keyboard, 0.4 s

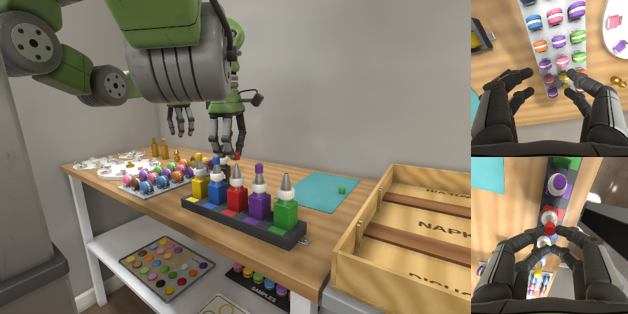R -22 136 577, 0 100 0, -43 0 -90, 15, tips 19 -14 146, 18 16 146, -18 7 146, -18 -5 146. L -205 124 883, 0 100 0, -58 0 81, 52, tips 19 34 146, 18 -34 146, -18 -34 146, -18 34 146. Base. Camera 1170, -1 25 97, 100 4 0

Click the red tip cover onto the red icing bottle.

R> a1 f15 w2 x14
